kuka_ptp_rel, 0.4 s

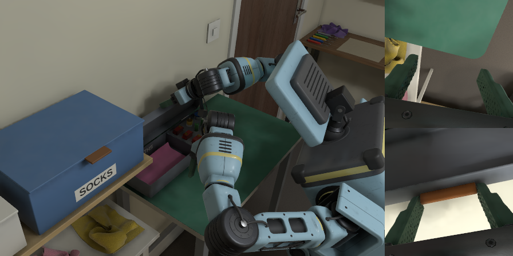R joints 156 1 -103 64 74 -79 -103, 714 -10 233, 75 -17 -64, 22 98 0, 70. L joints 149 49 -84 113 104 -107 -37, 477 239 157, 12 10 -99, -97 23 -10, 77. Torso joints 244. Base. Camera 201 1046 966, 30 -75 -59, -91 -41 6

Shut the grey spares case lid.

R: PTP_REL {A1 -1.76, A2 2.68, A3 4.56, A4 9.11, A5 -5.09, A6 -5.18, A7 5.55}
R: GRIP(66.9)
L: PTP_REL {A1 0.02, A2 -0.02, A3 0.01, A4 0.04, A5 0.03, A6 -0.01, A7 0.06}
